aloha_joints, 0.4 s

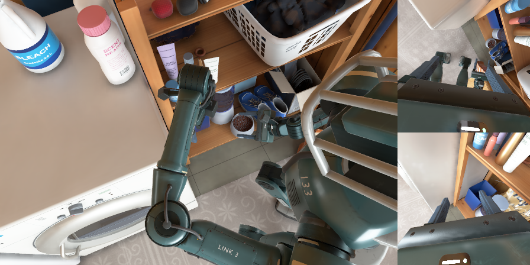R joints -31 39 -29 134 -40 -49 40, 330 -203 727, 87 3 -50, 24 -90 37, 70. L joints 100 4 -80 85 -81 101 -97, 413 -56 1000, 0 0 -100, 0 -100 0, 110. Torso joints 314. Camera 228 261 1778, 21 -33 -92, -92 -38 -7
[1.748, 0.076, -1.402, 1.486, -1.407, 1.765, -1.701, 1.00, -0.548, 0.683, -0.507, 2.330, -0.691, -0.847, 0.706, 0.64, 0.314]

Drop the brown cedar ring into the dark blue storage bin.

[1.747, 0.076, -1.403, 1.486, -1.407, 1.764, -1.701, 1.00, -0.462, 0.411, -0.549, 2.310, -0.867, -1.070, 0.734, 0.64, 0.314]
